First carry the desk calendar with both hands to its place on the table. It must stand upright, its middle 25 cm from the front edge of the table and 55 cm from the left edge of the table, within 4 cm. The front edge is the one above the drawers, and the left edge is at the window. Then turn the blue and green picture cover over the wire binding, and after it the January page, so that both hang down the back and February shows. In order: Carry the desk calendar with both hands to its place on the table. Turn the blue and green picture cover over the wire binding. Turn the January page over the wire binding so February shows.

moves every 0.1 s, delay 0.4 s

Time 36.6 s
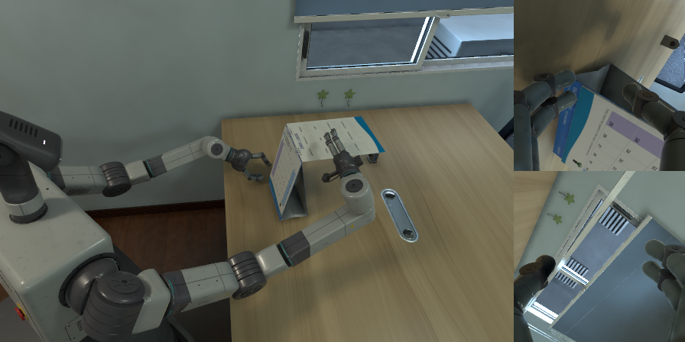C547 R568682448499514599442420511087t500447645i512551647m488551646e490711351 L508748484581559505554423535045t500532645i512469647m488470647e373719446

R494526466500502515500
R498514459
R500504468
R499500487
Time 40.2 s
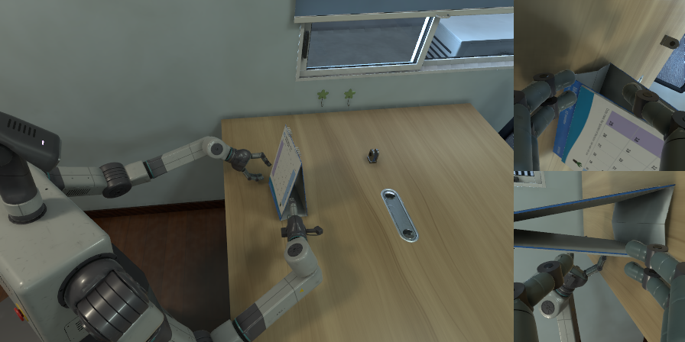C547 R529732421500533594522592468050t500465646i512533646m488533646e460744308 L508748484581559505554423535045t500532645i512469647m488470647e374719445

R482511502497488466500e496500491
R482511501497488467500e494501491
R483510501498489472500
R487507501499491478500
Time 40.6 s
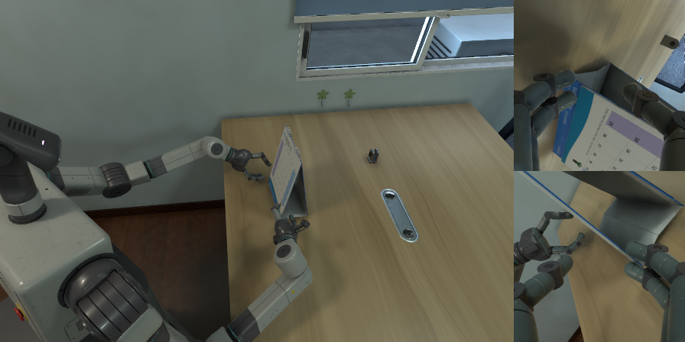C547 R523737421500536593564572473051t500465646i512533646m488533646e459744303 L508748484581559505554423535045t500532645i512469647m488470647e374719445

R492503501499495488500
hold
R499498500500500499500
hold
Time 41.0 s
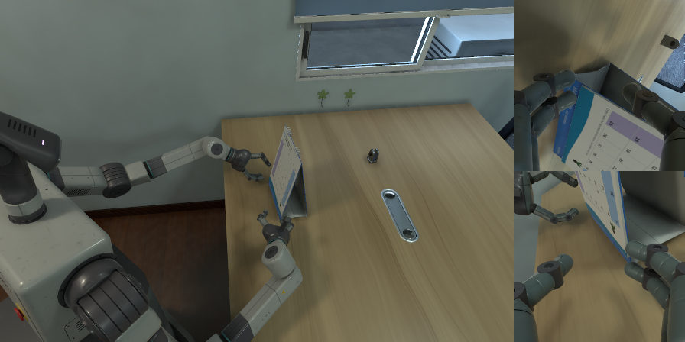C547 R516742422502539592593533484051t500465646i512533646m488533646e456744298 L508748484581559505554423535045t500532645i512469647m488470647e374719445

hold
L506501496
L512504493
L512504495500500501500
